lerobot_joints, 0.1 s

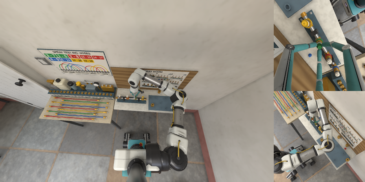R joints 91 21 -78 87 -95 100 129, 537 22 105, 0 0 -100, -45 89 0, 17, tips 0 -15 200, 13 7 200, -13 7 200. Torso joints 281. Base. Camera 126 -4 980, 47 1 -88, 1 -100 0
{"j1.pos": 91.1, "j2.pos": 20.7, "j3.pos": -78.3, "j4.pos": 87.2, "j5.pos": -94.9, "j6.pos": 100.0, "j7.pos": 128.8, "grip.pos": 10, "thumb_x.pos": 0.0, "thumb_y.pos": -15.5, "thumb_z.pos": 199.6, "index_x.pos": 13.0, "index_y.pos": 7.3, "index_z.pos": 199.9, "middle_x.pos": -12.9, "middle_y.pos": 7.4, "middle_z.pos": 199.9, "t1.pos": 281.3, "forward.pos": 0.0, "left.pos": 0.0, "turn_left.pos": 0.0}

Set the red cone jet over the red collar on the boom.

{"j1.pos": 91.1, "j2.pos": 20.7, "j3.pos": -78.3, "j4.pos": 87.2, "j5.pos": -94.9, "j6.pos": 100.0, "j7.pos": 128.8, "grip.pos": 13, "thumb_x.pos": 0.0, "thumb_y.pos": -17.5, "thumb_z.pos": 199.6, "index_x.pos": 15.1, "index_y.pos": 9.2, "index_z.pos": 199.9, "middle_x.pos": -15.0, "middle_y.pos": 9.3, "middle_z.pos": 199.8, "t1.pos": 281.3, "forward.pos": 0.0, "left.pos": 0.0, "turn_left.pos": 0.0}
